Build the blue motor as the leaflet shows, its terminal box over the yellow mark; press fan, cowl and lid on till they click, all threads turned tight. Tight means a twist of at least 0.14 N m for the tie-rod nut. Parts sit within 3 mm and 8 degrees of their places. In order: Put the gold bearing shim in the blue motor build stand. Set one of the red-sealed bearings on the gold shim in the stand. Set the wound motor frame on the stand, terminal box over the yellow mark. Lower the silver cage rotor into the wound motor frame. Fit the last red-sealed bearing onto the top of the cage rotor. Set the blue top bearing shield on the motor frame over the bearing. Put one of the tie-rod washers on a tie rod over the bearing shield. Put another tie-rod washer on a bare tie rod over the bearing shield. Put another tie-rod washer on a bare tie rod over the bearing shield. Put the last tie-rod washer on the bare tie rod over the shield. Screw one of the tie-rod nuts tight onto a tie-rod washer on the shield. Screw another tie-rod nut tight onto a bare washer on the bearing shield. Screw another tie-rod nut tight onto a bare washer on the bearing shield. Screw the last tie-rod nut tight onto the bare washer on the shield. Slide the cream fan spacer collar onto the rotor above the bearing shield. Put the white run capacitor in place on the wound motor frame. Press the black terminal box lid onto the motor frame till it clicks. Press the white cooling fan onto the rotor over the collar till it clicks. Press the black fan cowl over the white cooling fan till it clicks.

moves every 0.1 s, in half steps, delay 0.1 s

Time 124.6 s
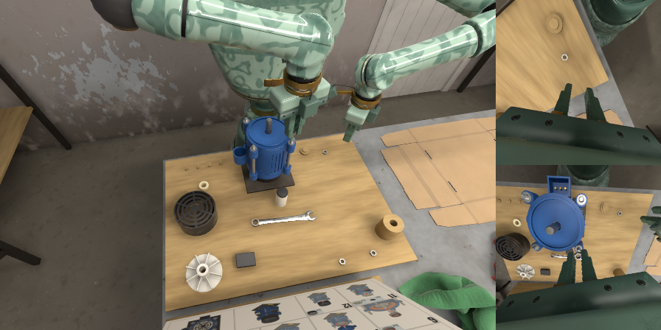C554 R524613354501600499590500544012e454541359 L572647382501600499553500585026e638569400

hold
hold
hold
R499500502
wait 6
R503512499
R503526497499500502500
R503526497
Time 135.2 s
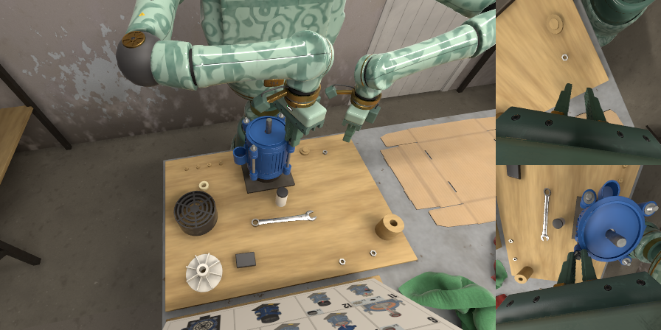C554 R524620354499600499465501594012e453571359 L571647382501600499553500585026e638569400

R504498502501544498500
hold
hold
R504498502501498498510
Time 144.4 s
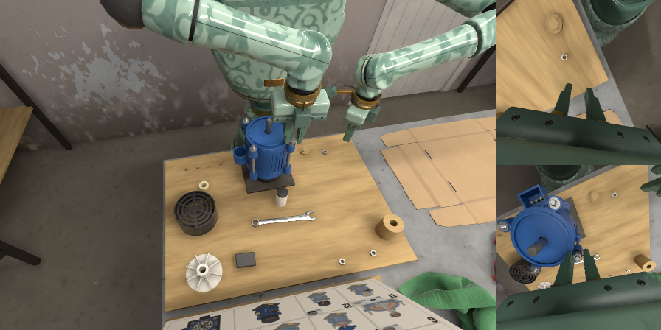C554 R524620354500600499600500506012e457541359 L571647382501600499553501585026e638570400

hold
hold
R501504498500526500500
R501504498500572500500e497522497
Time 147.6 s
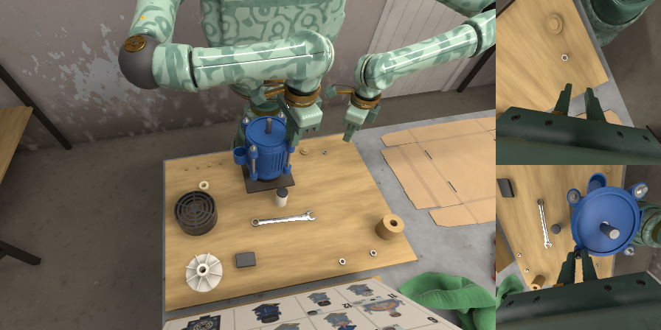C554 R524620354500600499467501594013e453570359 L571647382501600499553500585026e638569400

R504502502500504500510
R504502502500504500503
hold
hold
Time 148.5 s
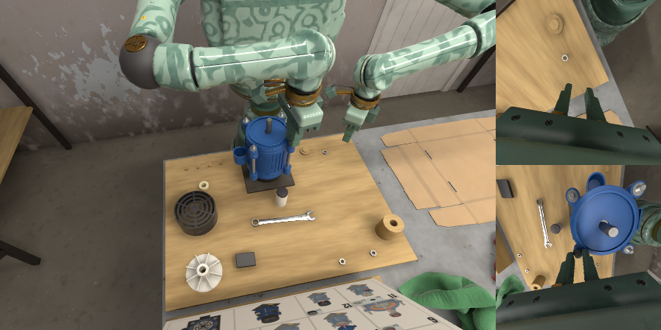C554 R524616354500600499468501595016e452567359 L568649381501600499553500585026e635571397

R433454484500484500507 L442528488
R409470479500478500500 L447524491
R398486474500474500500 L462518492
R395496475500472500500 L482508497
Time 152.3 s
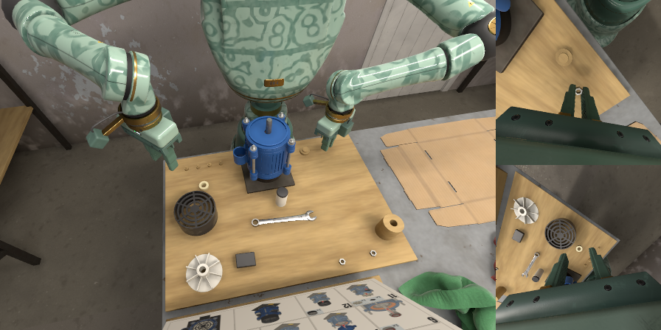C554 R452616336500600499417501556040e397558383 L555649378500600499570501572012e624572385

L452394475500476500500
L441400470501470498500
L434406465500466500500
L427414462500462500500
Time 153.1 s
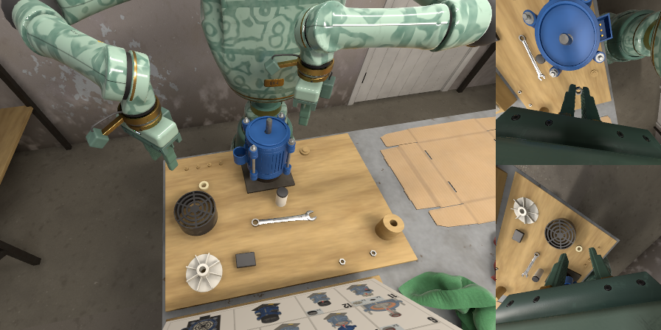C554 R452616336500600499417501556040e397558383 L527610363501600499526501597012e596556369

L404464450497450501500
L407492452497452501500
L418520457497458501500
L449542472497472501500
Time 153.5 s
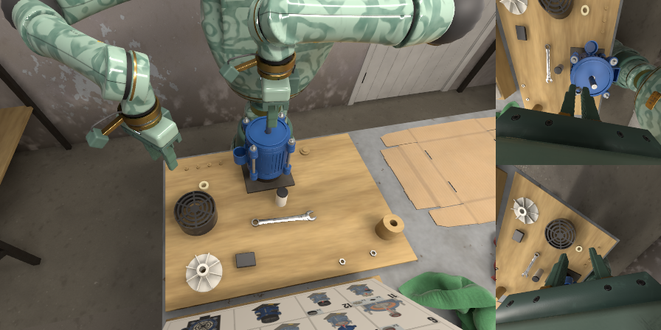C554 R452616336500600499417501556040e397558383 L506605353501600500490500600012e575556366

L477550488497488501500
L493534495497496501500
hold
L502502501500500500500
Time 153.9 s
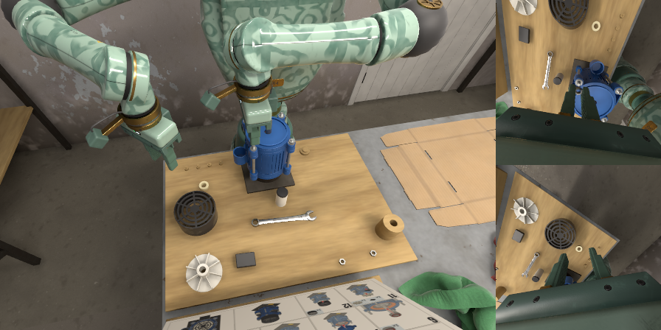C554 R452616336500600499417501555040e397558383 L501613350501600499480501598012e572560367

hold
hold
hold
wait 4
L498512504501500503500
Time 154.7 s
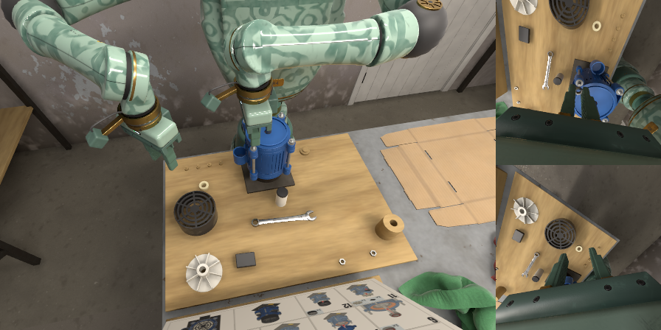C554 R452616336501600499417501556040e397558383 L501613350501600499481501598012e572560367

L498524504
L499522502
L499516502
L499516502
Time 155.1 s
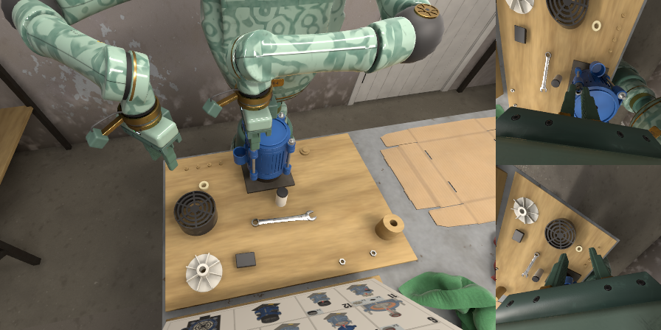C554 R452616336501600499417501556040e397558383 L501618350500600499480501598012e572564367

L500514500
hold
L499502502
hold
hold
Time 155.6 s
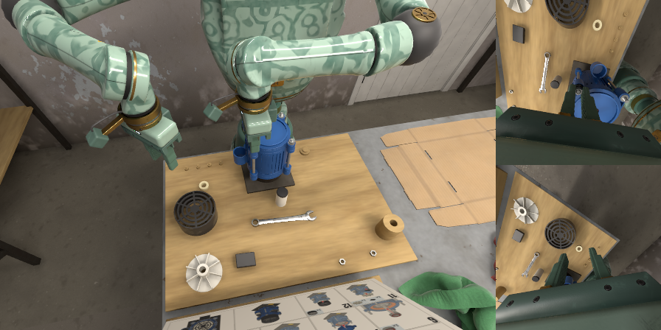C554 R452616336501600499417501556040e397558383 L501619350500600499480501598012e572565367

L499502502500546500500
L499500502500592500500
L499500502500606500500
L499500502500608500500
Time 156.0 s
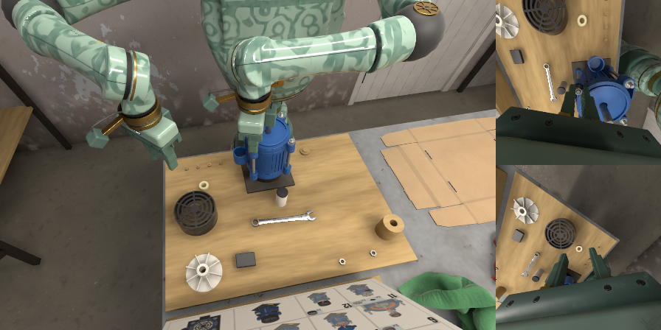C554 R452616336501600499417501556040e397558383 L501619350500600499543501590012e572561367

L497500501500608500500
L497500501500608500500
L497500501499608502500
L497500501499608502500
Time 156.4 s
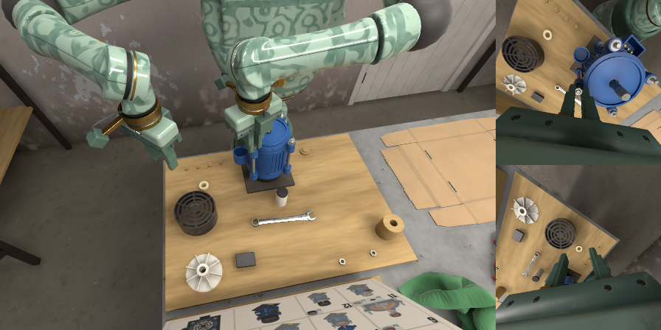C554 R452616336500600499417501555040e397558383 L501620350499600499595501530012e571555366

L497500501500608500500
L497500501500608500500
L496500500499608502500
L496500500499608502500
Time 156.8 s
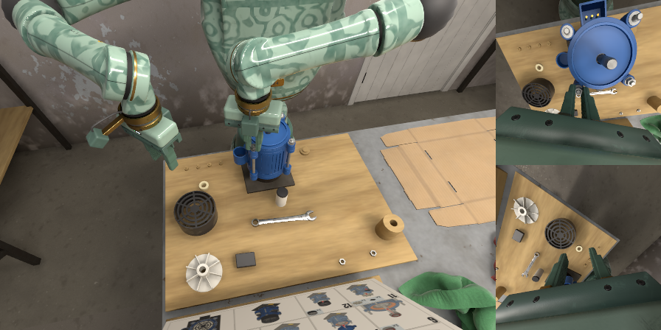C554 R453616336500600499417501555040e397558383 L501620350500600500592500460012e570551367

L496498500499606502500
L496498500499606502500
L495498502499608502500
L495498502499608502500
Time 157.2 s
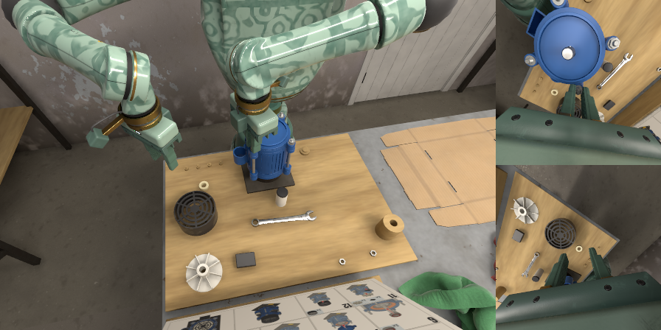C554 R453616336500600499417501555040e397558383 L501620350500600500534500406012e569547367

L497498503499608502500
L497498503499608502500
L497498503499610502500
L497498503499610502500
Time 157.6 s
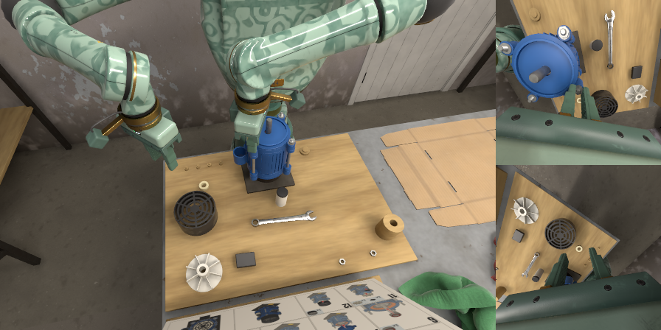C554 R452616336500600499417501556040e397558383 L501620350500600500455500411012e568544367

L497498503499608502500
L497498503499608502500
L497498503499608502500
L497498503499608502500
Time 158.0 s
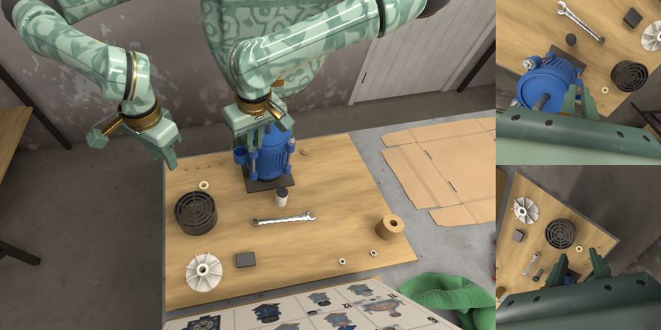C554 R452616336500600499417501556040e397558383 L501620351500600500404500471012e568542368

L499498502499608502500
L499498502499602502500
L499498502499564502500
hold
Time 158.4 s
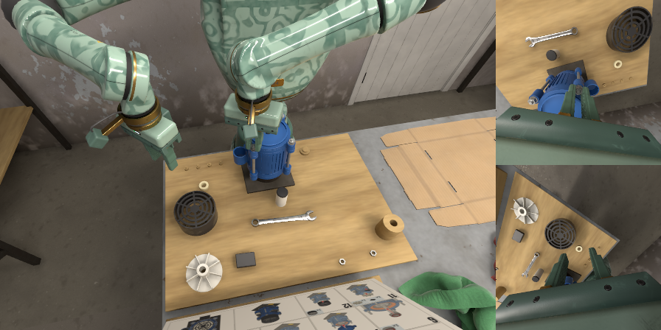C554 R452616336501600499417501556040e397558383 L501620351500600500408500538012e567541368

hold
hold
L497498503499500502510
L497498503499500502507
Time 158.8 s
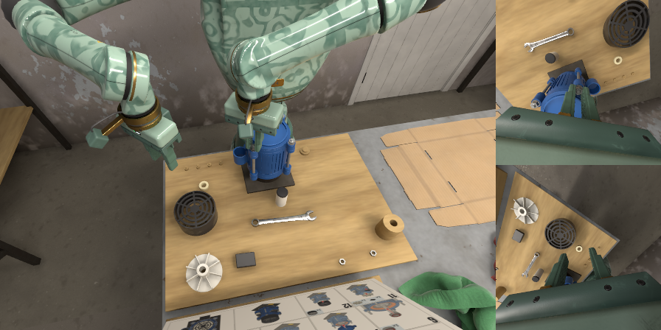C554 R452616336501600499417501556040e397558383 L501620351499600500408500539022e567541368

hold
hold
L503498499500474500500
L501496498500428500500
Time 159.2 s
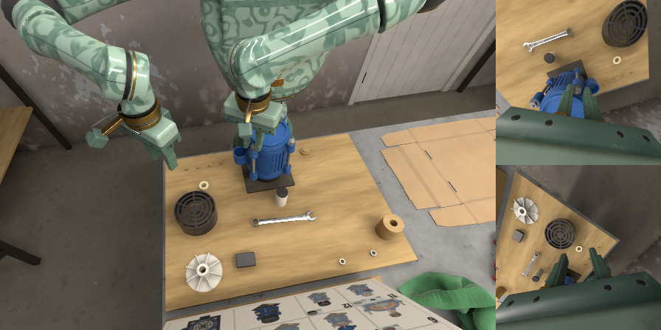C554 R452616336501600499417501556040e397558383 L501619351499600499403499525019e568541368

L501496498501396498500e505514498
L500498500501386498500
L500500500500384500500
L499500502500384500500
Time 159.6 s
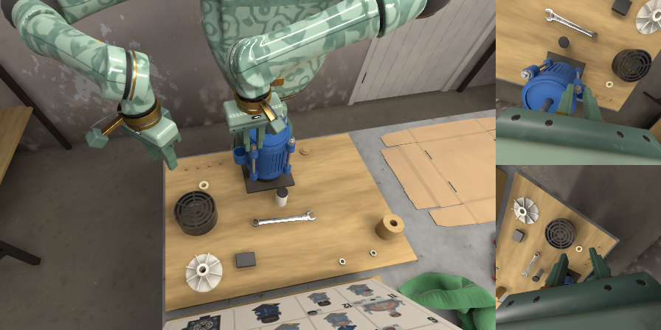C554 R452616336501600499417501556040e397558383 L501619350500600499412500453019e568543367

L501498503500384500500
L502498501499384502500
L502500501500386500500
L499500502502386501500
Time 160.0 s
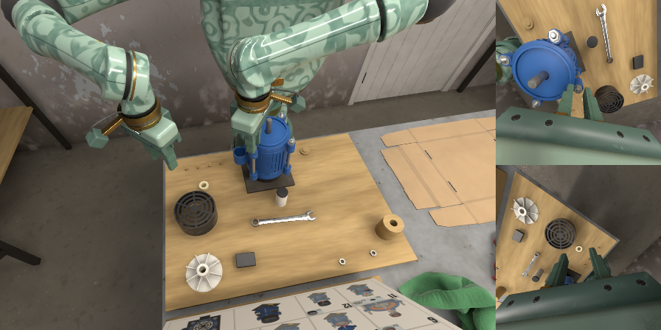C554 R452616336501600499417501555040e397558383 L501619350500600499480499402019e569546367

L497500501500384500500
L500500500500384500500
L501498503500386500500
L501498503500386500500
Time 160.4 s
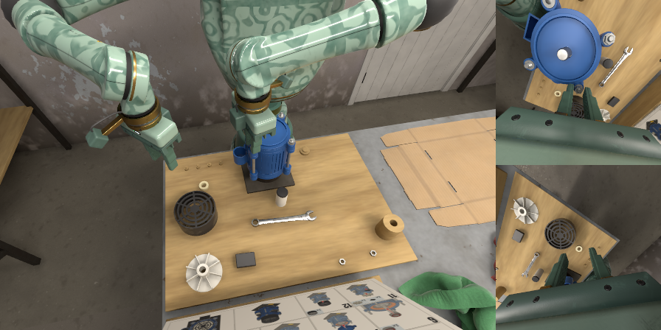C554 R452616336501600499417501556040e397558383 L501619350499600499562500422019e570548367

L500500500500384500500
L500500500500384500500
L502500501500384500500e505524498
L501498503500386500500
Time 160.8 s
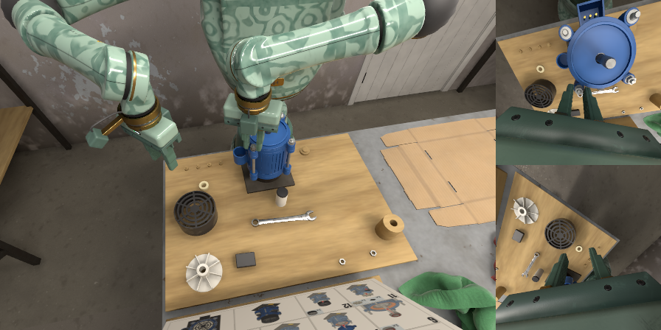C554 R452616336501600499417501556040e397558383 L501619350499600499600501498019e571552366

L499500502502386501500
L500500500502384501500
L499500502501384498500
L499500502501386498500
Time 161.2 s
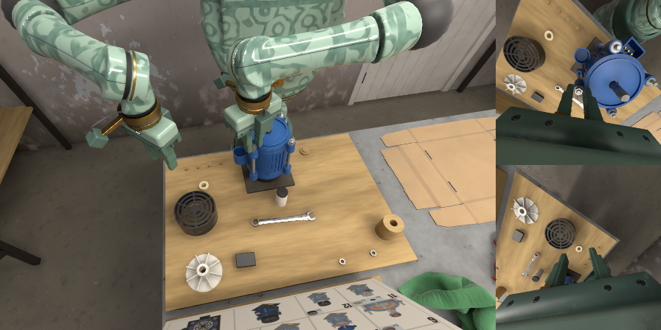C554 R452616336501600499417501556040e397558383 L501619350499600499566501575019e572557366

L499500502500386500500
L502500501500384500500
L502502501500410500500
L500502500500458500500
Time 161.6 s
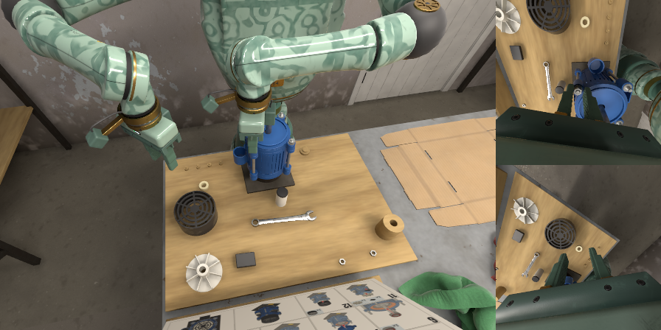C554 R452616336501600499417501556040e397558383 L501619350499600499489501599019e572562367

L499500502500490500481
L499500502
hold
hold
L499500502500528500500
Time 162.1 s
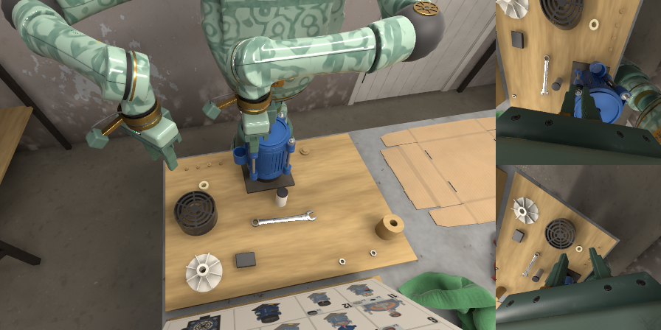C554 R452616336501600499417501556040e397558383 L501619350499600499488501599012e572562367

L499500502500574500500
L499500502500604500500
L499500502500614500500e500484500
L499500502499614502500
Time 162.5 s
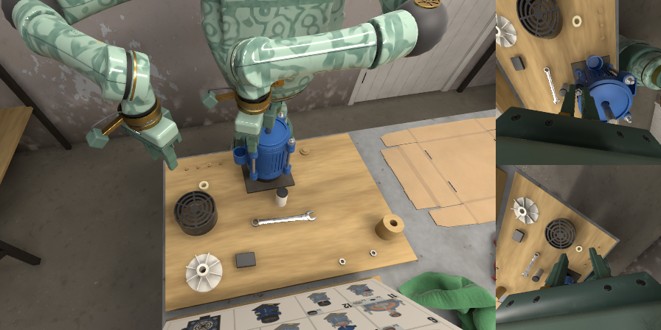C554 R452616336501600499417501555040e397558383 L501620350500600500544500590012e572558367

L499500502499614502500
L499500502497616501500
L500500500497616501500
L498500499497616501500
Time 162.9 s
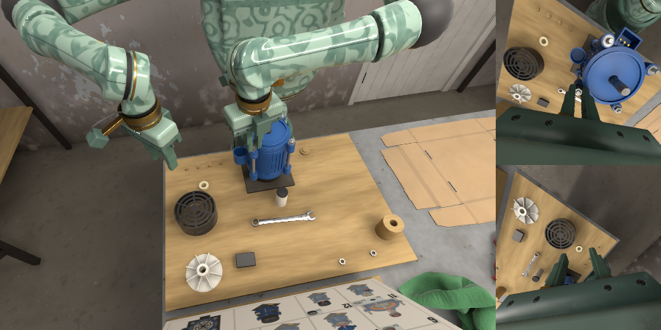C554 R452616336501600499417501556040e397558383 L501620350500600500597500524012e571553366

L498500499499616502500
L498498499499614502500
L497498501499614502500
L497498501499616502500
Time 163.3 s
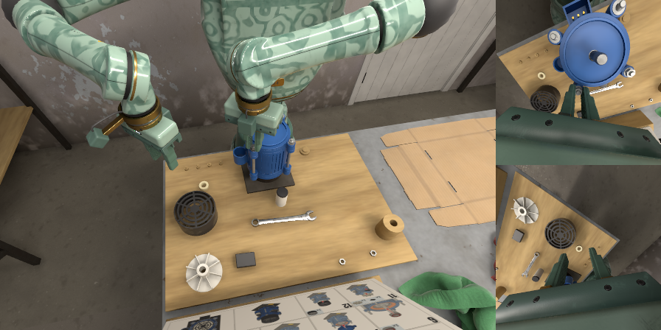C554 R452616336500600499417501555040e397558383 L501620350500600500581500442012e570549367

L497498501499616502500
L497498501499616502500
L496498500499616502500
L496498500499616502500
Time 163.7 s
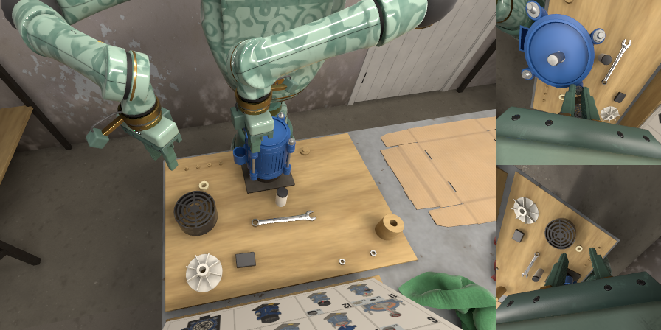C554 R452616336500600499417501555040e397558383 L501620350500600500507500400012e569546367

L497498501499616502500
L497498501497616503500
L497498503498616504500
L497498503499614502500
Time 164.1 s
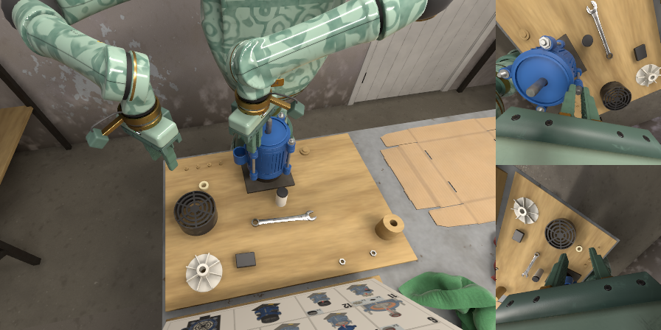C554 R452616336501600499417501556040e397558383 L501620350500600499428499431012e568543368

L497498503500616500500
L497498503497616501500
L497498503499616502500
L497498503500590500500
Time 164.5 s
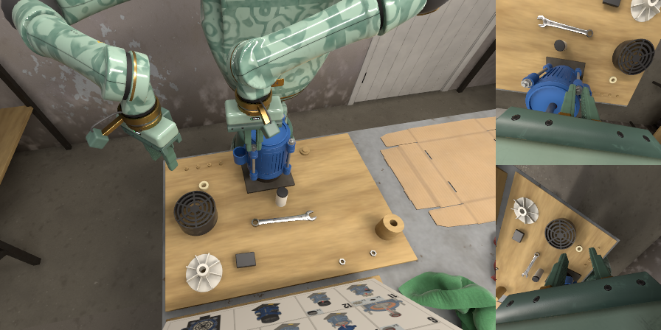C554 R452616336501600499417501556040e397558383 L501620350500600499401500510012e567541368

L499498502500544500500
hold
hold
hold
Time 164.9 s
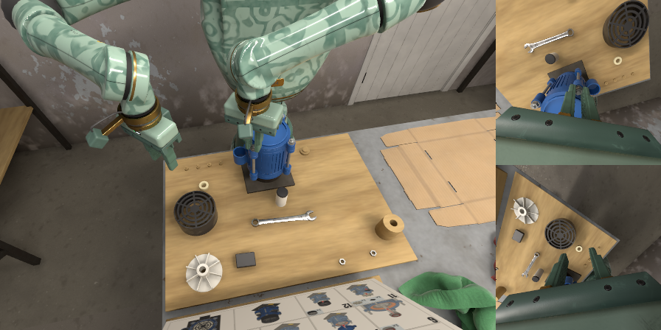C554 R452616336501600499417501556040e397558383 L501620350500600499408500540012e567541368

L499498502500500500510
L499498502500500500507
L499498502
hold
L500498500500474500500
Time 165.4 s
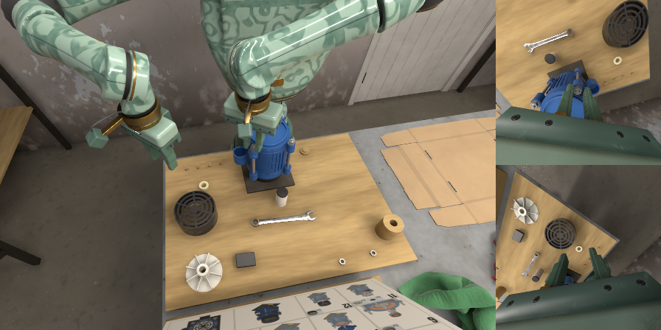C554 R452616336501600499417501556040e397558383 L501620350500600499408500540019e567541368

L500496500500426500500
L499496502500394500500e510514498
L501498503500386500500
L502500501500386500500
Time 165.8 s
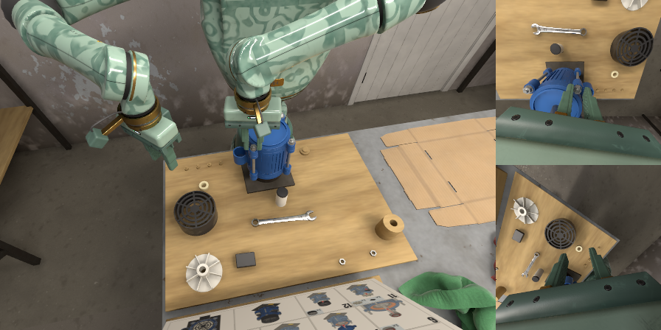C554 R452616336501600499417501556040e397557383 L500619351500600499401499483019e568543368

L502500501500386500500
L500500500502384501500
L500498500500384500500
L500498500500384500500
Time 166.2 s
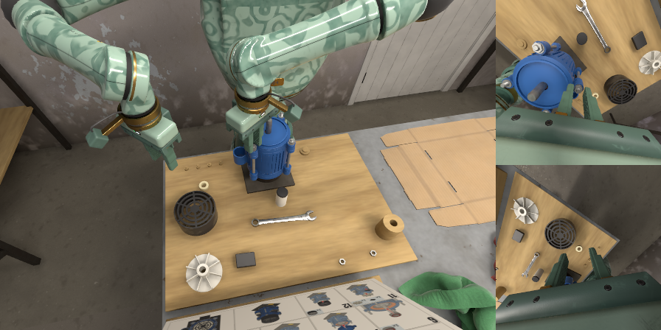C554 R452616336501600499417501556040e397558383 L501619350499600500450500414019e569545367

L501500503500384500500
L499500502500386500500
L499500502500386500500
L502500501500384500500
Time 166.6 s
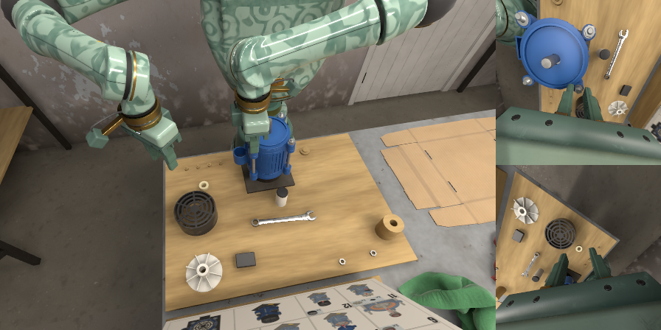C554 R452616336501600499417501555040e397558383 L501619350500600499534500406019e570547367

L501500503500384500500
L499498502500386500500
L500498500500386500500
L502500501500384500500
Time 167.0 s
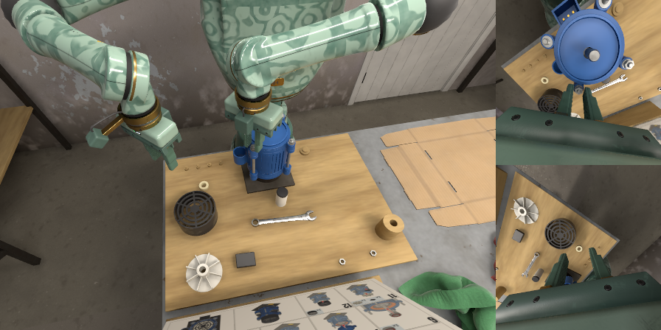C554 R452616336501600499417501556040e397558383 L501619350499600499597500476019e571550367

L500500500500384500500
L499500502502386501500e501528498
L499500502502386501500
L502500501501384498500
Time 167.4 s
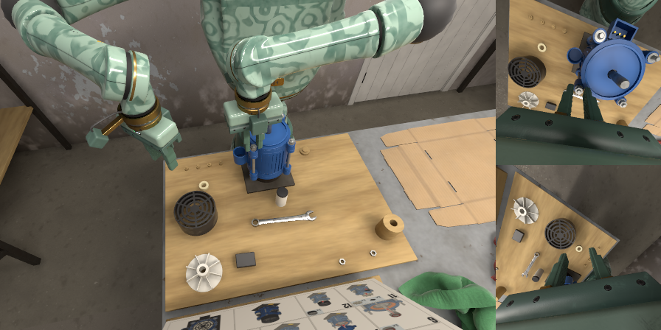C554 R452616336501600499417501556040e397558383 L501619350499600500587501549019e572556366

L502498501501384498500
L499500502500386500500
L499502502500386500500
L499502502500412500500
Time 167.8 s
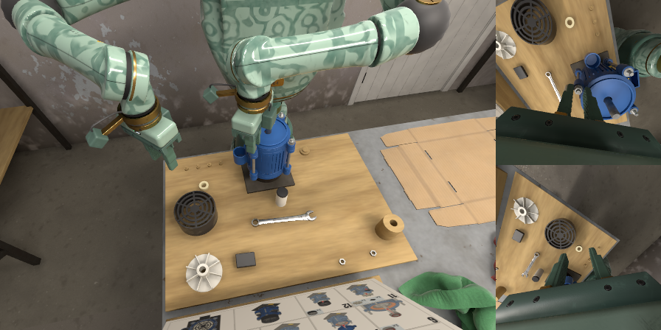C554 R452616336501600499417501556040e397558383 L501619350499600499518501598019e572560367

L499502502500458500500
L501500503500488500481
hold
L500500500
